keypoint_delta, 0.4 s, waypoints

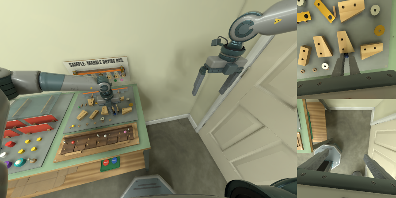R 290 321 360, 0 100 0, 100 0 7, 128. L -241 582 424, 0 100 0, 98 0 21, 15. Base. Camera 598, 0 72 70, 100 0 0

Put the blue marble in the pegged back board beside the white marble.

R500500500500500500500500500 L495467488494501503505501500 B500500500
